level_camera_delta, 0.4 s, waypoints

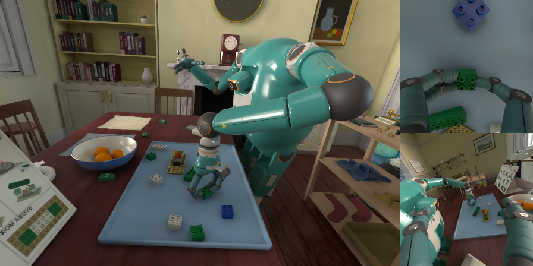R -55 52 1073, 13 11 -98, -95 28 -10, 126, tips 0 -75 146, 12 74 147, -12 74 147. L 38 407 500, 0 100 1, -77 1 -64, 26, tips 0 23 129, 12 -20 130, -12 -20 130. Base. Camera 427, 2 37 93, 100 -5 0

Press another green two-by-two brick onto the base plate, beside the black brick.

R500500500500499500500 L470470538500524500486t500484491i500514494m500514494 B500500500
